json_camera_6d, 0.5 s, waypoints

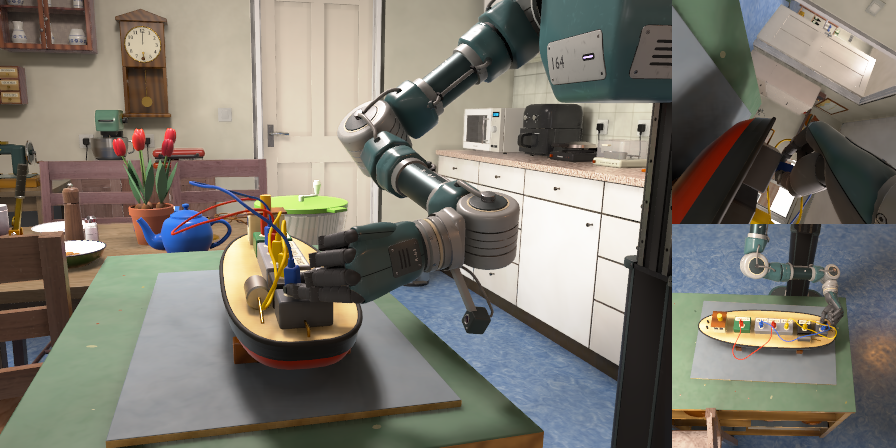R -39 68 621, -91 14 39, -36 18 -92, 2, tips 11 36 124, 16 59 126, 6 46 63, -10 44 56, -22 42 51. Camera 1136, 0 -98 -19
{"arm": {"position": [-0.039, 0.068, 0.621], "rotation": [0.198, 0.974, 0.114, -0.359, 0.180, -0.916], "gripper": 0.002, "thumb": [0.011, 0.036, 0.124], "index": [0.016, 0.059, 0.126], "middle": [0.006, 0.046, 0.063], "ring": [-0.010, 0.044, 0.056], "little": [-0.022, 0.042, 0.051]}}

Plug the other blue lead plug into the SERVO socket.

{"arm": {"position": [-0.038, 0.073, 0.624], "rotation": [0.207, 0.971, 0.116, -0.360, 0.186, -0.914], "gripper": 0.000, "thumb": [0.024, 0.074, 0.104], "index": [0.025, 0.021, 0.102], "middle": [0.006, 0.046, 0.063], "ring": [-0.010, 0.044, 0.055], "little": [-0.021, 0.041, 0.051]}}
